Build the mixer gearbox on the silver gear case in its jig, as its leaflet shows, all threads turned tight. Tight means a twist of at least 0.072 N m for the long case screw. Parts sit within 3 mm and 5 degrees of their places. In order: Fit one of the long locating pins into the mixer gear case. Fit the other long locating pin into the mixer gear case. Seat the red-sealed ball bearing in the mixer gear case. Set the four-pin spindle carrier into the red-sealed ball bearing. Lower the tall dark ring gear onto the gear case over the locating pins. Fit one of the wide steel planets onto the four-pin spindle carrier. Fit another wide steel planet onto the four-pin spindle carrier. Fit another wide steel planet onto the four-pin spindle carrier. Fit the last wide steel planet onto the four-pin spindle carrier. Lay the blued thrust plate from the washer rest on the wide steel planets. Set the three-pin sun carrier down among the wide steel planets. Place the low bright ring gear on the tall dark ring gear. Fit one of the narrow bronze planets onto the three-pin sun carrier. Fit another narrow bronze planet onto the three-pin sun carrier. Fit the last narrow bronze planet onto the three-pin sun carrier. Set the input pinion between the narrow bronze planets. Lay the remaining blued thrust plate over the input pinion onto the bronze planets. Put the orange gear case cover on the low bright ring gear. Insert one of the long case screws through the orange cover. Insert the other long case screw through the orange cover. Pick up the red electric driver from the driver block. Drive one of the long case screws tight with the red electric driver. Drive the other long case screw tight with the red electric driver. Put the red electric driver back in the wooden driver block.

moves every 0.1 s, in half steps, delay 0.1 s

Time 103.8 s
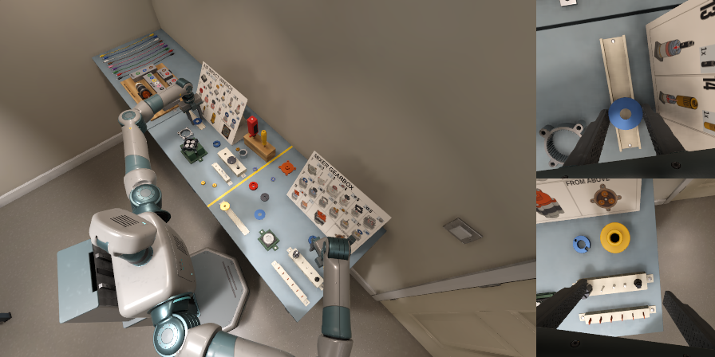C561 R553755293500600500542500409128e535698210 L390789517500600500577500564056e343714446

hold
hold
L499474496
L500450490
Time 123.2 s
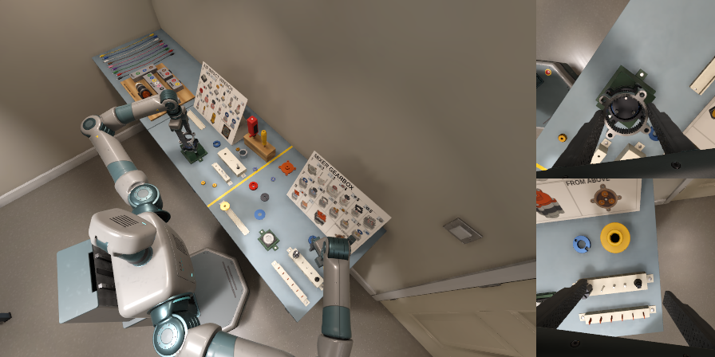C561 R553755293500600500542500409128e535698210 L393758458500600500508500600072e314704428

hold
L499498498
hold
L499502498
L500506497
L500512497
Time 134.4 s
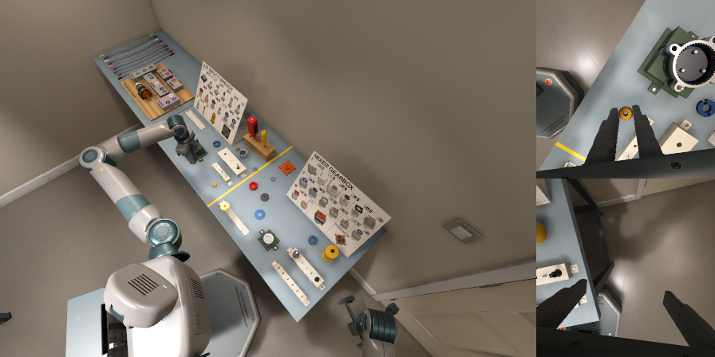C561 R574753243500600500534500406128e549697162 L403762431501600499515501599024e332701385

L455450606503516500500
L461468592501514502500
L468490575501512502500
L477518551
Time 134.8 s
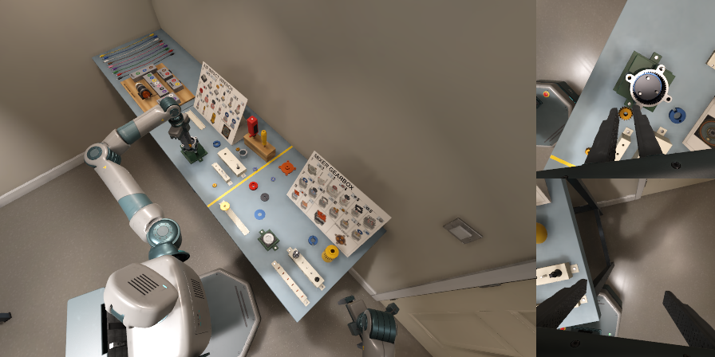C561 R574753243500600500534500406128e549697162 L396755448501600499524501597024e336701389

L487534529
L494530512503502500500
L497518502
hold
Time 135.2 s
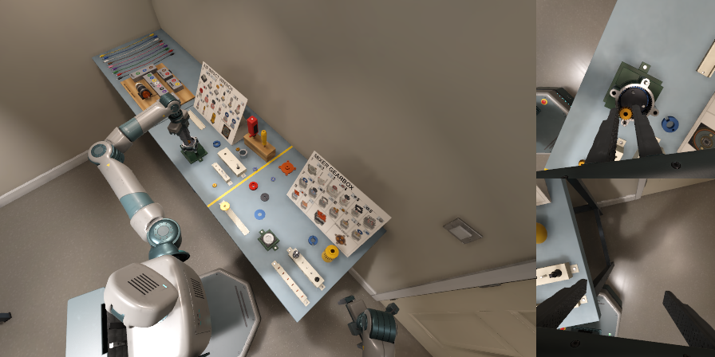C561 R574753243500600500534500406128e549697162 L394760453500600500526500596024e337701390

hold
hold
L499500498500494500500
L499504498500490500500
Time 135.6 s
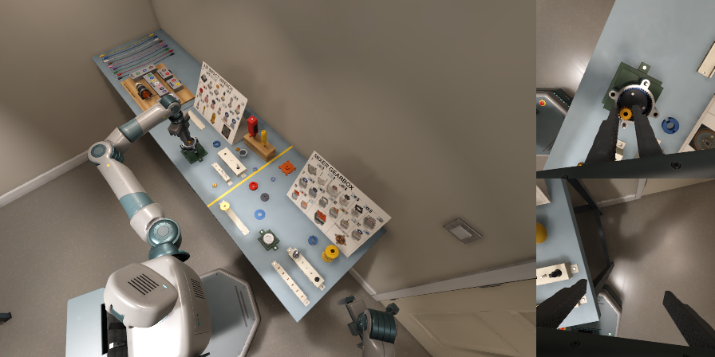C561 R574753243500600500534500406128e549697162 L394761453500600500526500597024e337701390

L499510496500490500500
L499514496500492500500
L499514496
L499510498
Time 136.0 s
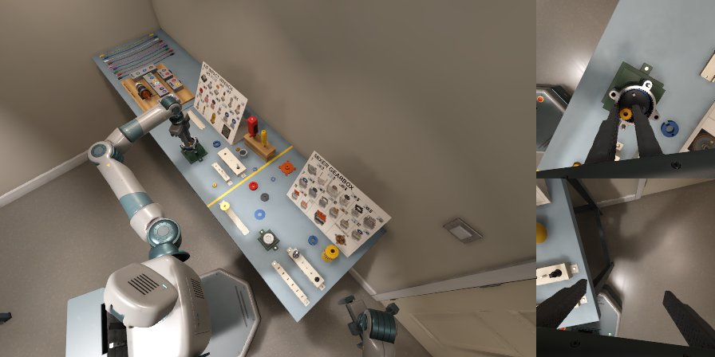C561 R574753243500600500534500406128e549697162 L394763453500600500521500598024e337701390

L499506498e502508503
hold
hold
hold
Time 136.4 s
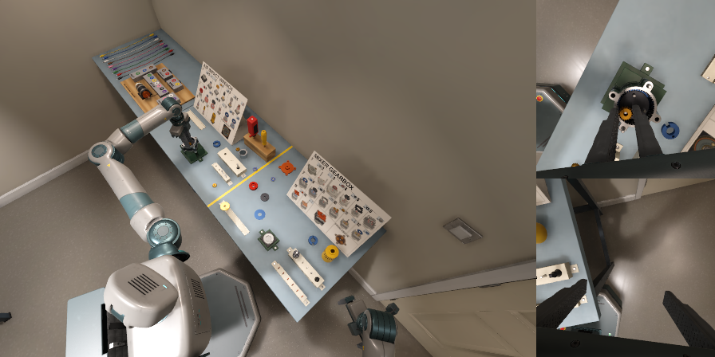C561 R574753243500600500534500406128e549697162 L394764453500600500521500598024e337702390

hold
L498498497500500500510
L498498497500500500506
hold
hold
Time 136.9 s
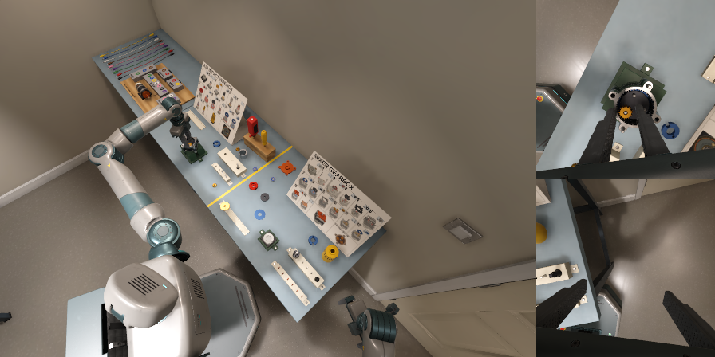C561 R574753243500600500534500406128e549697162 L394764453500600500521500598030e337702390

L500486497
L502464499
L513448501
L531444502
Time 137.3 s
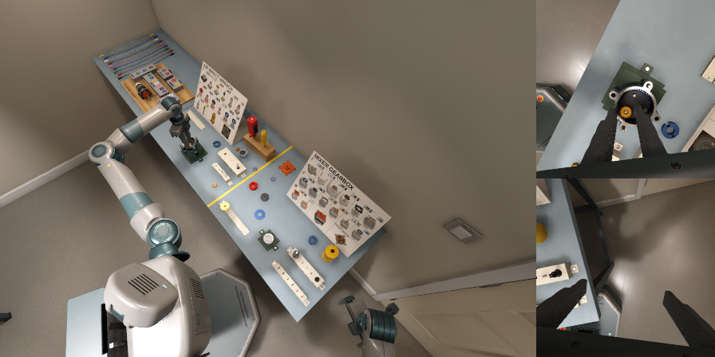C561 R574753243500600500534500406128e549697162 L394761453500600500521500598030e337701390

L561458506500498500508
L591480511e563514550
L615504513e582522562
L627518515e590528563
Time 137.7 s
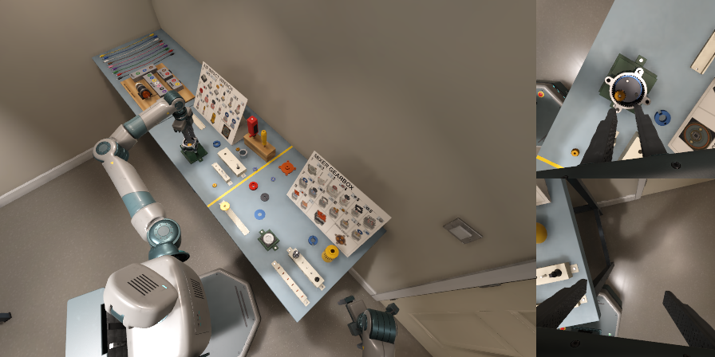C561 R574753243500600500534500406128e549697162 L404756455500600500520500598030e346703397

L632528516502498499500
L632532516
L629538515502498499500
L629542515
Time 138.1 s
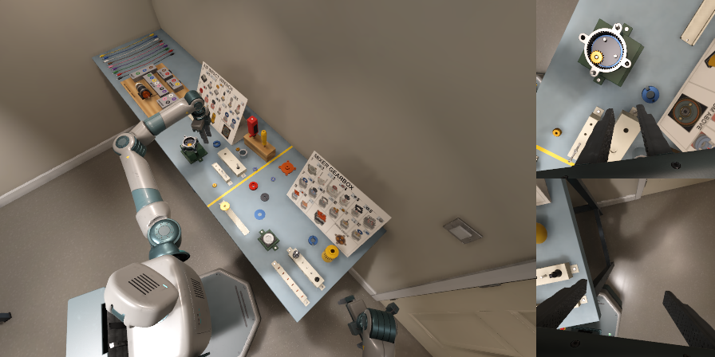C561 R574753243500600500534500406128e549697162 L422760458500600500519500598038e357706405

L627548515500498500500
L627552515
L613560513502498499500
L590574509
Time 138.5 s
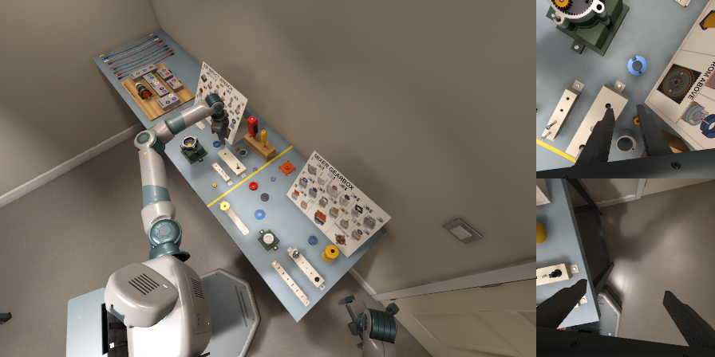C561 R574753243500600500534500406128e548697162 L443767461500600499518501598038e374711412

L561580506
L531578502
L513562501
L503536498
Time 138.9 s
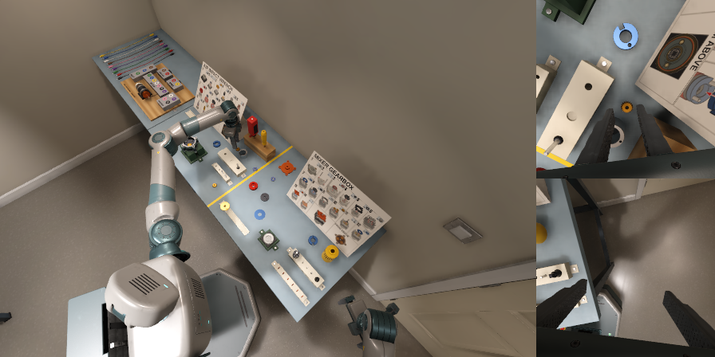C561 R574753243500600500534500406128e548697162 L456780462500600500518500598038e384716415

L500514497
hold
hold
hold
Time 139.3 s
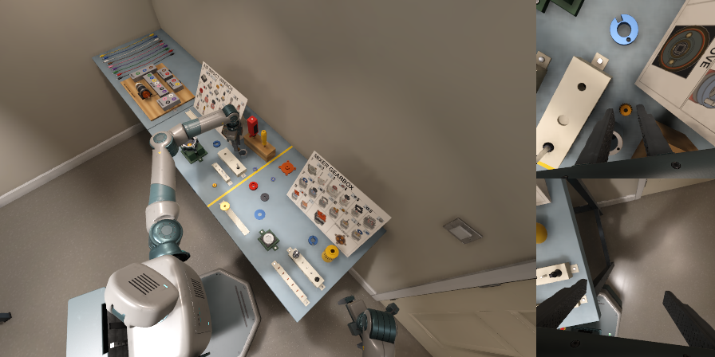C561 R574753243500600500534500406128e548697162 L456785463500600500518500598038e385717415

hold
L499506498
L499514498
L499520498501498502500
L500522497
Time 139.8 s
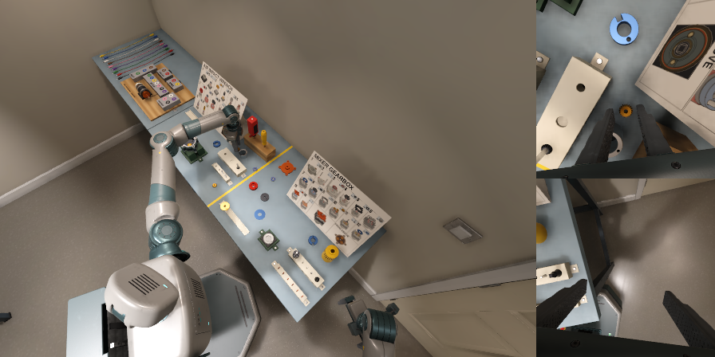C561 R574753243500600500534500406128e548697162 L456786463500600500518500598038e385717415

hold
L500506497500500500500
L499500498
L499498498500500500494
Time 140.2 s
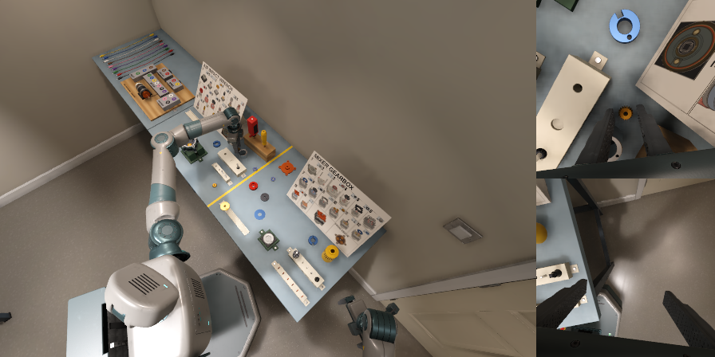C561 R574753243500600500534500406128e548697162 L456789463500600500517500599038e385717415

hold
L499498498500500500494
hold
L499496498500500500494
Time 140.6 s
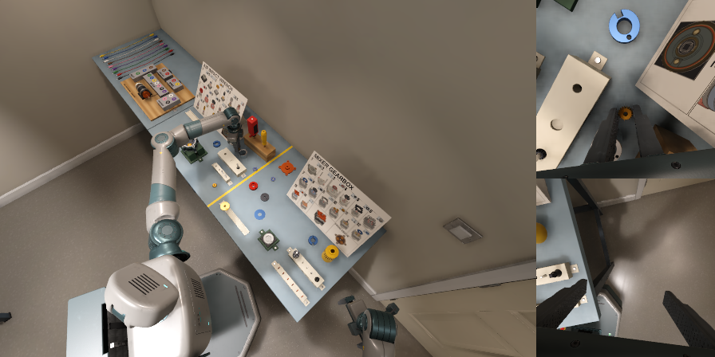C561 R574753243500600500534500406128e548697162 L456789463500600500517500599025e385718415

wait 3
L499498496500500500494
hold
L498498494
hold
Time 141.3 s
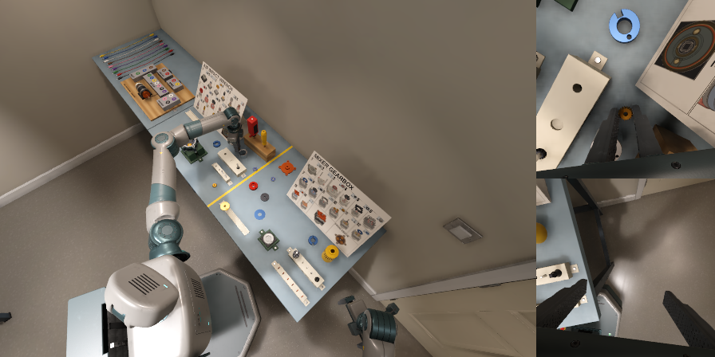C561 R574753243500600500534500406128e548697162 L456789463500600500517500599024e385718415

hold
hold
hold
L500470497
L498442497
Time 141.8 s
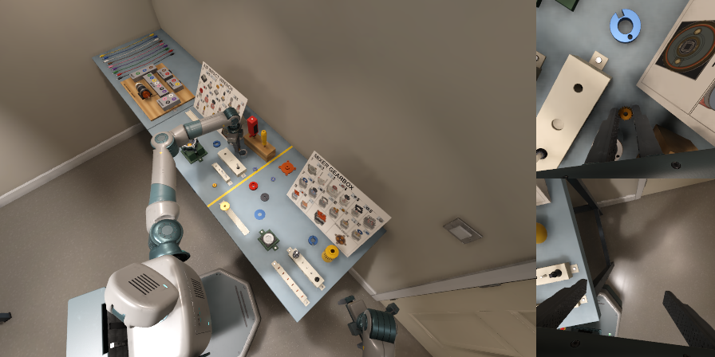C561 R574753243500600500534500406128e548697162 L456789462499600500517500599024e385717415

L490406497
L478388496
L448392496500502500500
L416408496
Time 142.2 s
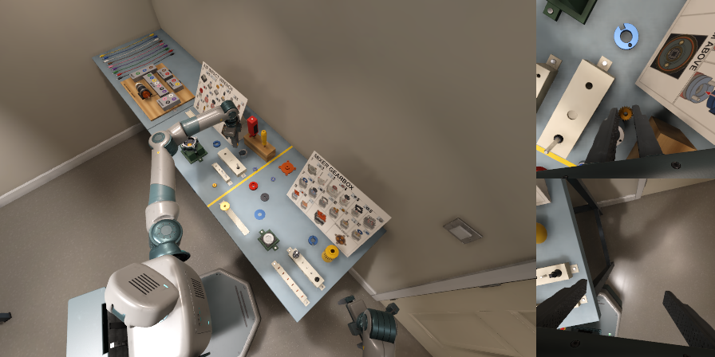C561 R574753243500600500534500406128e548697162 L455775462500600500517500599024e384716415

L386426496500502500500
L370436495500504500500e403468468
L359446493e402468462
L357454492500504500500e400474456
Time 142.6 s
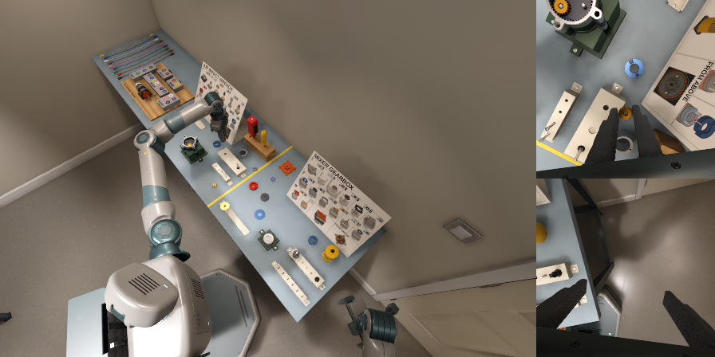C561 R574753243500600500534500406128e548697162 L437763462500600501519499598024e372710412

L355462494
L355468494500504500500
L358478494
L366488495498504501500
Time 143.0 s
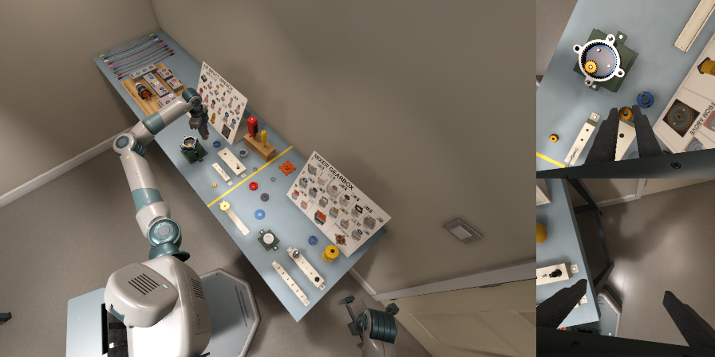C561 R574753243500600500534500406128e548697162 L411757461500600501521499598024e351704401

L395508494
L425522495
L458524496
hold
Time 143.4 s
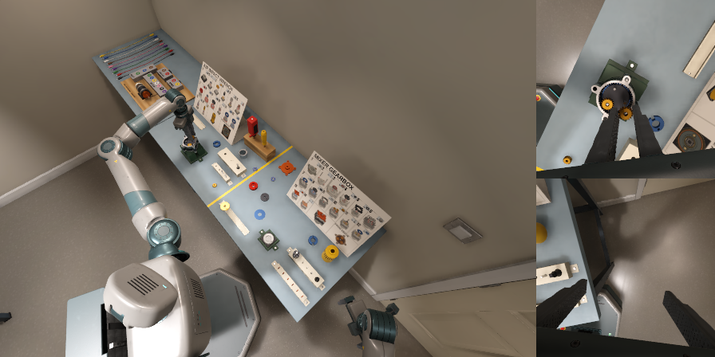C561 R574753243500600500534500406128e549697162 L397760460500600500522500598024e343702395

hold
hold
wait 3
L500496500
hold
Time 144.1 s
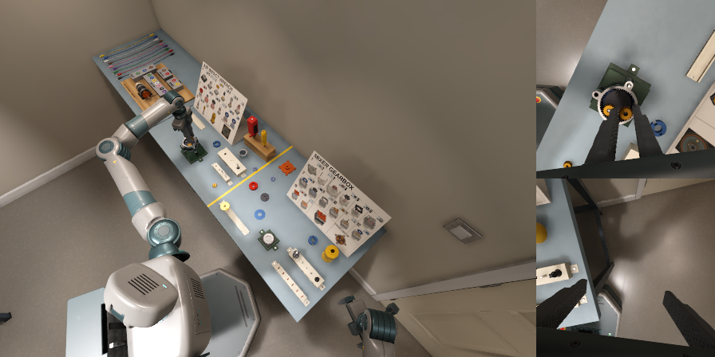C561 R574753243500600500534500406128e549697162 L396761460500600500522500598024e343702395

hold
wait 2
L498502497502502499500e502506503
L499506498e502508503
L499512498e502508503
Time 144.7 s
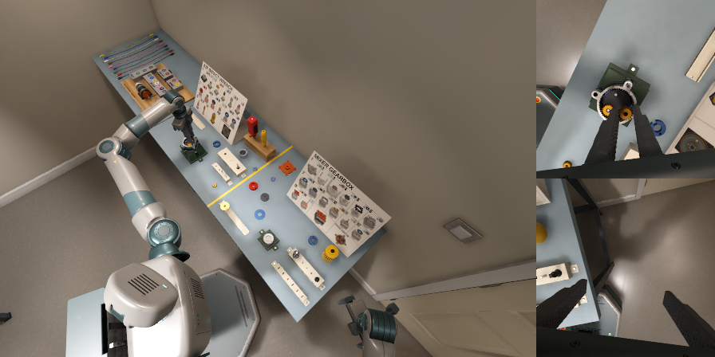C561 R574753243500600500534500406128e549697162 L396761461500600500522500597024e343702395

L499514498500502500500e501506502
L498514497
L498510497
L499506498
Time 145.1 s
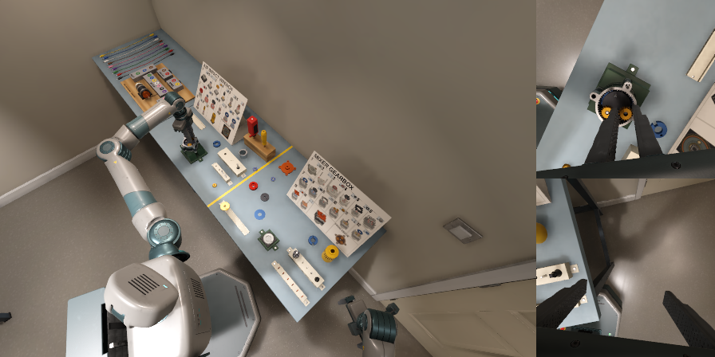C561 R574753243500600500534500406128e549697162 L396763461500600500523500597024e343703395

hold
hold
hold
L498498497500500500510
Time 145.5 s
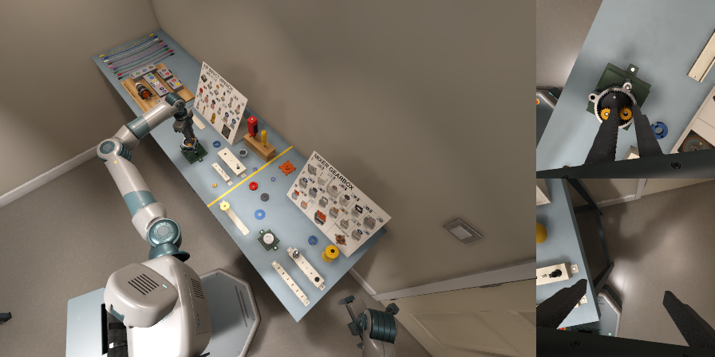C561 R574753243500600500534500406128e549697162 L396764461500600500524500597024e343703395

L498498497500500500506
L498494497
L499476496
L501456492
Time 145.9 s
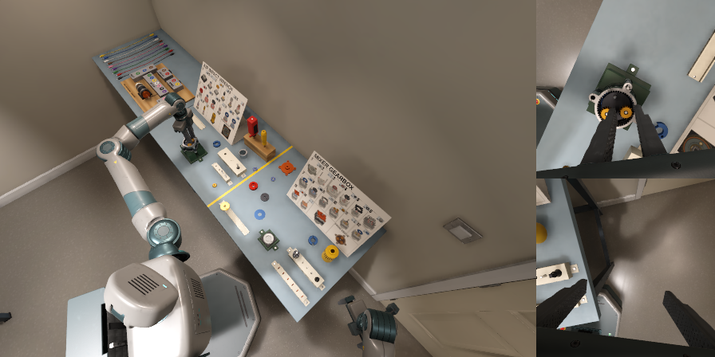C561 R574753243500600500534500406128e549697162 L396763461500600500524500597030e343703395

L509446479
L519452462500502500508
L534474434500504500500e487498489
L546498410500506500500e483502487
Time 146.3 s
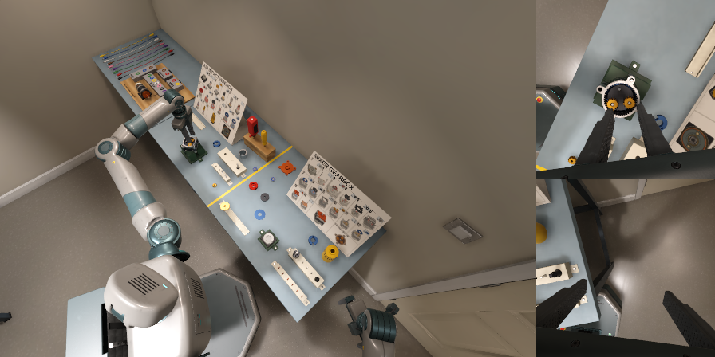C561 R574753243500600500534500406128e549697162 L398757457500600500524500597038e342702395

L555518394500506500500e477502482
L559530386500506500500e483506487
L559538384499506498500
L561542382499506498500
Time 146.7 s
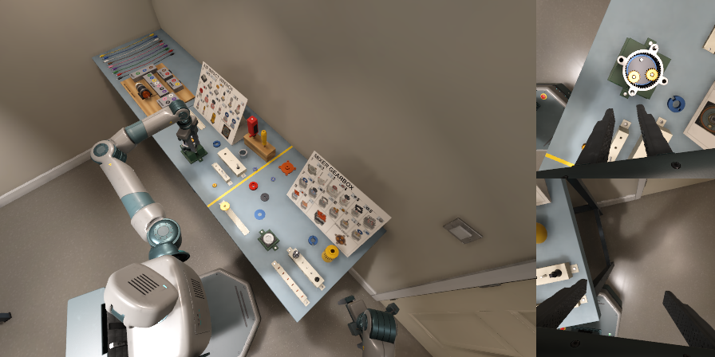C561 R574753243500600500534500406128e549697162 L407759442499600501527499596038e339702392

L561542382499506498500
L560544381497506500500
L560546381497506500500e515508514
L560550385497506500500e522510521
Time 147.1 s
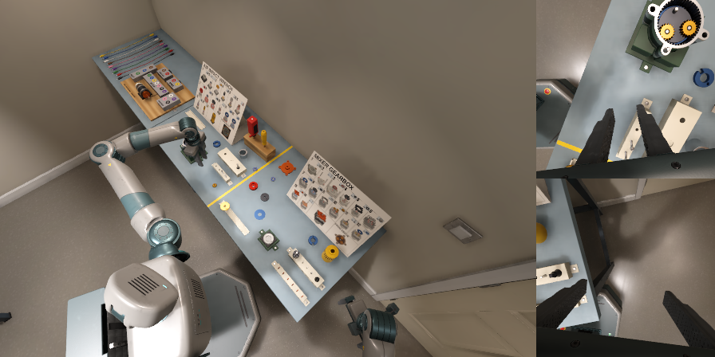C561 R574753243500600500534500406128e549697162 L418768421499600501531499595038e339702391

L555564394499506498500e526514523
L548576409
L535576428499504498500
L524566451
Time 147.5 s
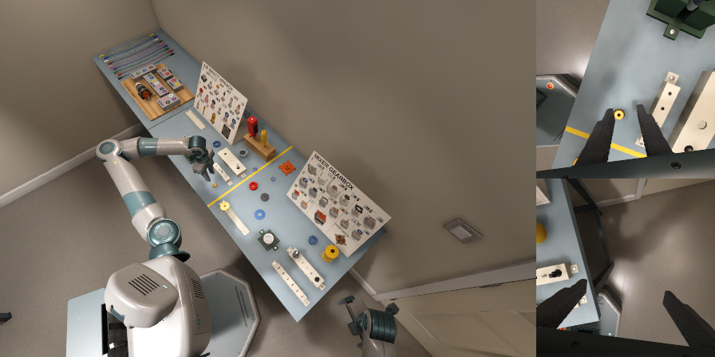C561 R574753243500600500534500406128e549697162 L426777407499600501533499594038e342703394

L513542471
L504522485
hold
hold
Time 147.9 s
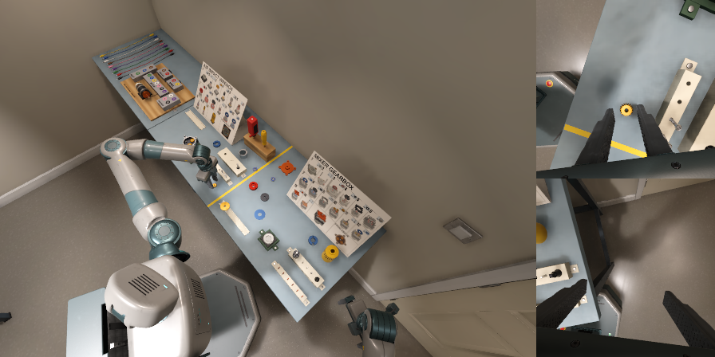C561 R574753243500600500534500406128e549697162 L428785403500600501534500594038e345704396

hold
L502506499500506500500
L503514500500512500500
L501520502500514500500
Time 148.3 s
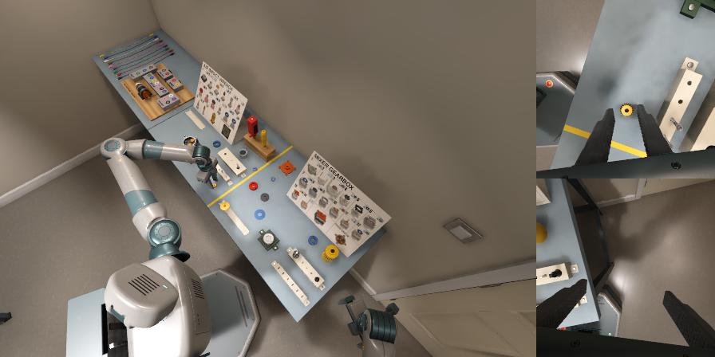C561 R574753243500600500534500406128e549697162 L428785403500600500536500593038e344704396

L500522500500512500500
L499516498500508500500
hold
hold
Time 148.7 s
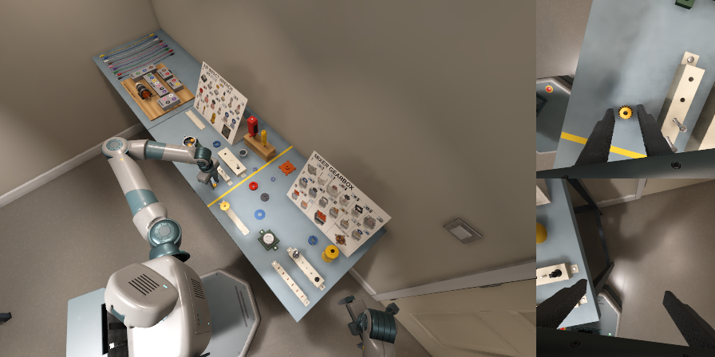C561 R574753243500600500534500406128e549697162 L429789403500600500541500591038e346704397

L499498498
L499498498500500500494
hold
L499498498500500500494
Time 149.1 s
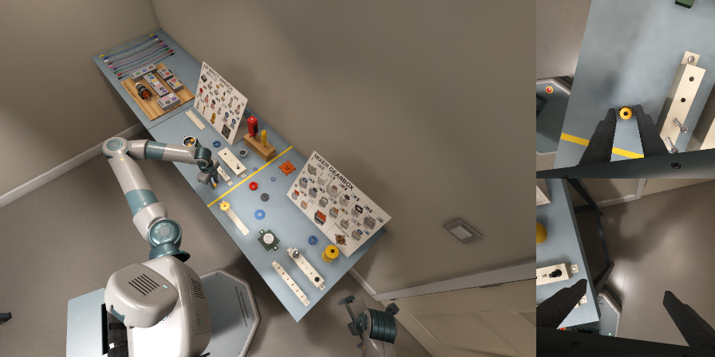C561 R574753243500600500534500406128e549697162 L429789403500600500542500591032e346704397

hold
L499496498500500500494
hold
L499496498502500499494
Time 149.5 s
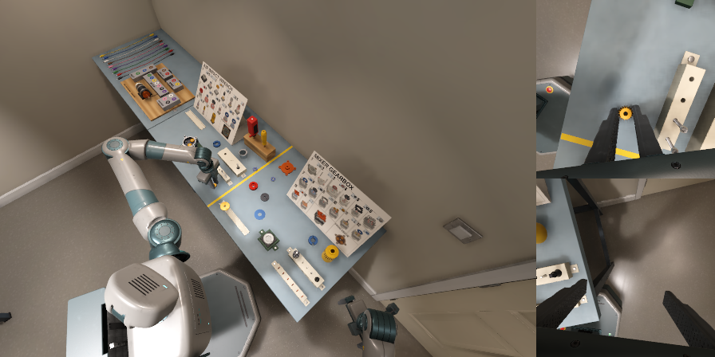C561 R574753243500600500534500406128e549697162 L429789403499600500542500591024e346704397

hold
L498498497500500500494
hold
hold
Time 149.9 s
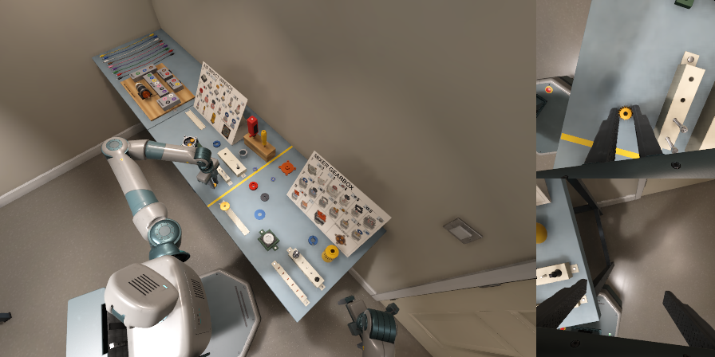C561 R574753243500600500534500406128e549697162 L428789403500600500542500591024e346704397

hold
L498474501
L495450506
L484420522502502499500e476500483
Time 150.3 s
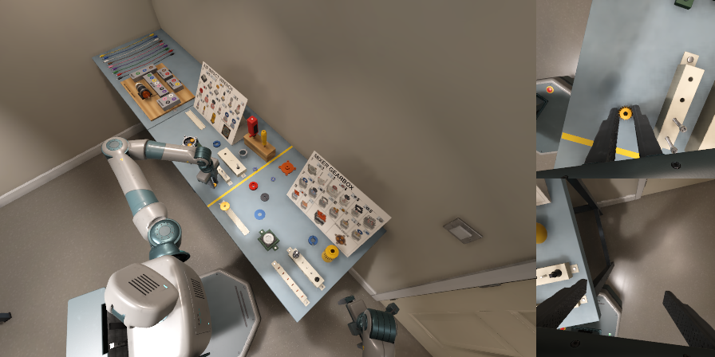C561 R574753243500600500534500406128e549697162 L428786403500600500542500591024e345704397

L469402539502506499500
L453402561500508500500
L441412579500508500500
L432428591500510500500e469494473
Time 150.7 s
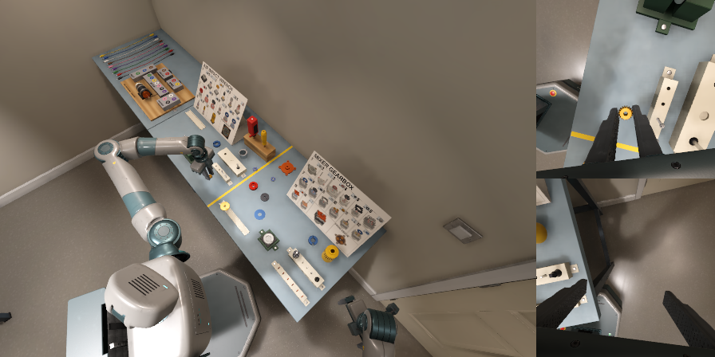C561 R574753243500600500534500406128e549697162 L422771412500600500545500589024e339703392

L426440600500510500500e475500479
L423448602501512502500
L423452605501512502500
L423454605503512500500
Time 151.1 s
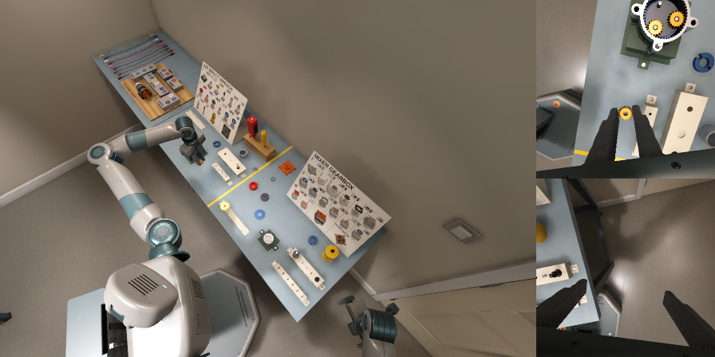C561 R574753243500600500534500406128e549697162 L410763428500600499550500586024e335702389

L421454606503510500500
L419460607503510500500e506498505
L421468606501512502500e514502512
L426482600501512502500e521502519
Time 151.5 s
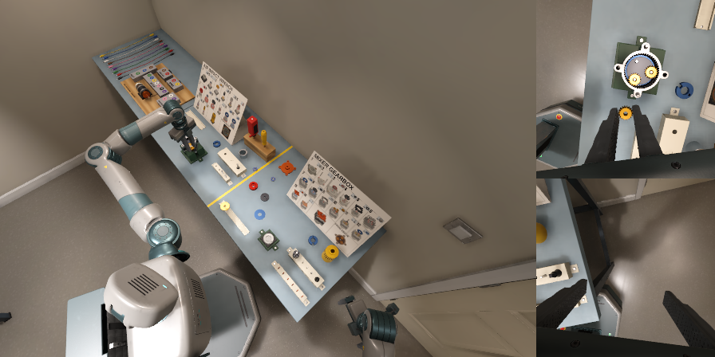C561 R574753243500600500534500406128e549697162 L398756446501600499556500583024e336701389

L435498588501510502500e520502518
L452518564e515506514
L469532542504504502500
L484530522
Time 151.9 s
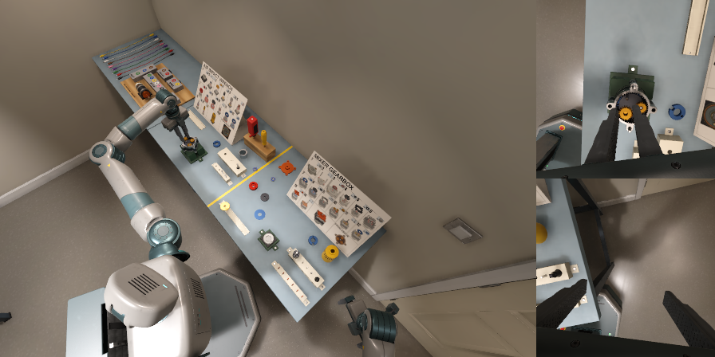C561 R574753243500600500534500406128e549697162 L390757457501600499559501581024e338702391

hold
hold
hold
hold
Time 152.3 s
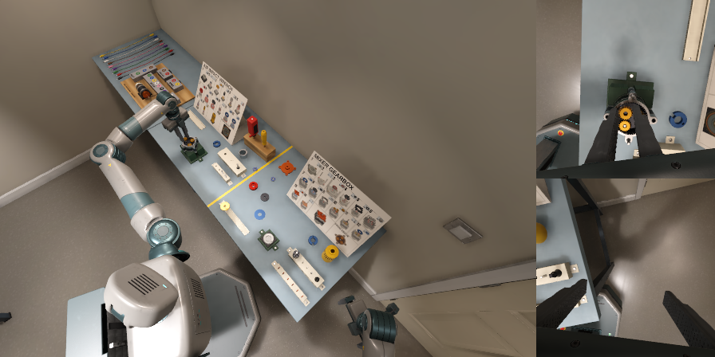C561 R574753243500600500534500406128e549697162 L388760459500600500560500580024e338702391

L498502497
L499506496500498500500
L499512496
L500514497
L500514497
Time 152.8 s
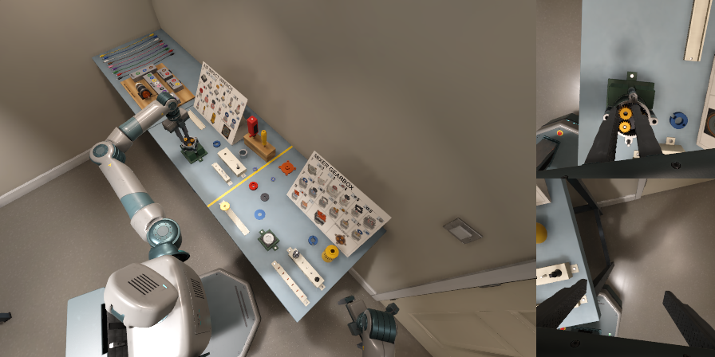C561 R574753243500600500534500406128e549697162 L388762459500600500559500581024e338703391

L500512497
hold
hold
hold
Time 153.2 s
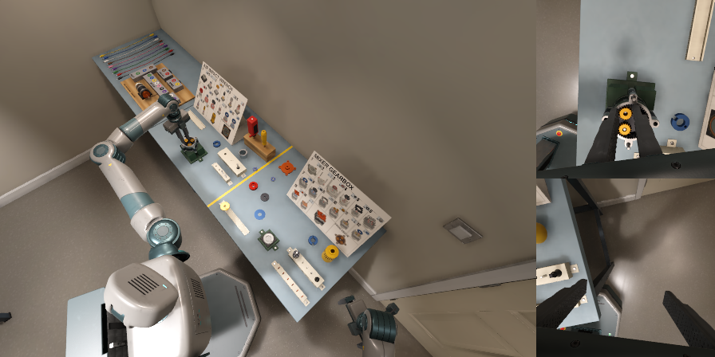C561 R574753243500600500534500406128e549697162 L389764459500600500559500581024e338703391

hold
L499498498500500500510
L499498498500500500506
hold
hold
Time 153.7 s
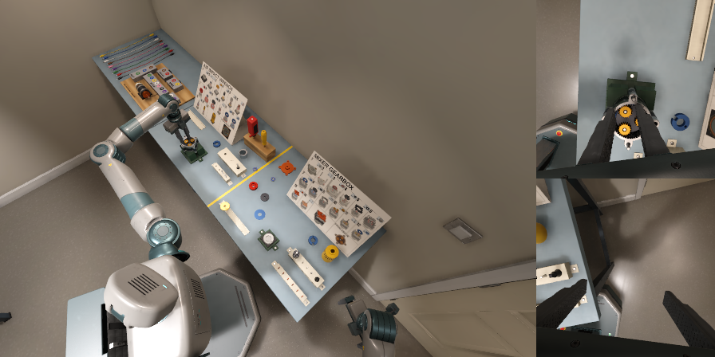C561 R574753243500600500534500406128e549697162 L389764459500600500559500581030e338703391

L498490497
L498474497
L498460497
L499452498
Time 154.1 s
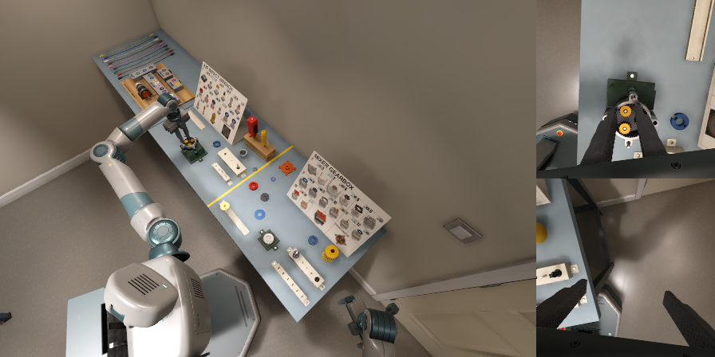C561 R574753243500600500534500406128e549697162 L388761459500600500559500581030e338702391

L499458498
L500472497
hold
hold
